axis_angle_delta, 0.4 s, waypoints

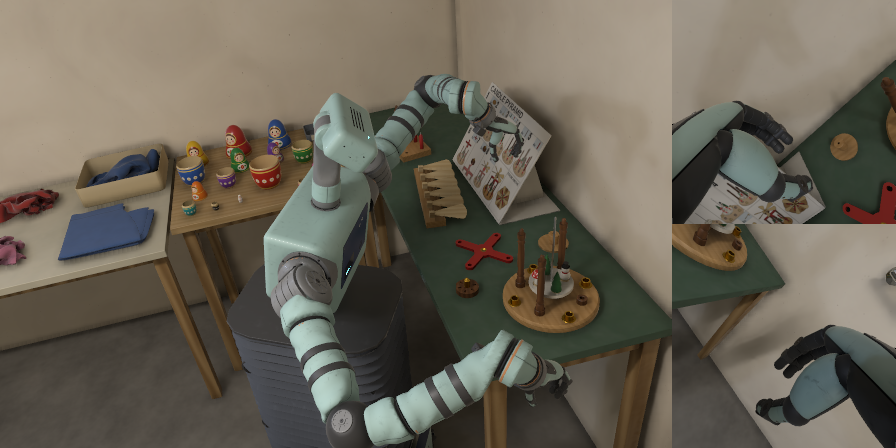R 573 -273 942, 0 0 -100, 72 70 0, 35, tips 12 15 104, 18 63 106, 4 63 105. L 436 305 1121, 0 1 -100, -84 -55 0, 38, tips 13 -14 104, 18 -65 105, 3 -65 105. Base. Camera 590 -1037 1897, -36 74 -57, 93 33 -16

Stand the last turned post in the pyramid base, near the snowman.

right position: 0.0 0.0 0.0; gripper: 3.5; thumb: 0.0 0.0 0.0; index: 0.0 0.0 0.0; middle: 0.0 0.0 0.0
left position: -2.6 7.3 -2.5; rotation: -0.58 0.01 0.81 11.3; gripper: 3.8; thumb: 0.0 0.0 0.0; index: 0.0 0.0 0.0
base: 0.0 0.0 0.0
